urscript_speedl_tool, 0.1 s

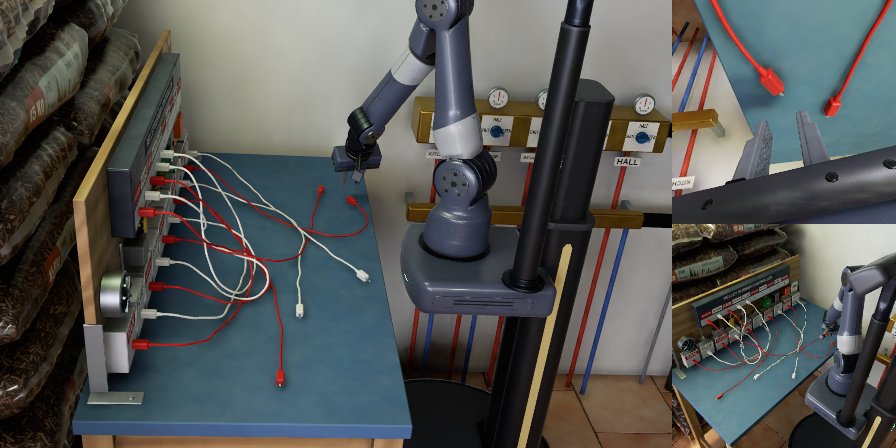R 90 840 1817, -9 86 50, -97 5 -26, 28. Base. Camera 900, 3 47 88, 100 -6 0

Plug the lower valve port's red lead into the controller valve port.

speedl(in_tool([0.037, 0.001, -0.024, -0.15, -0.03, -0.50]), a=5)
rq_move(190)
set_base([0.000, 0.000, 0.00])
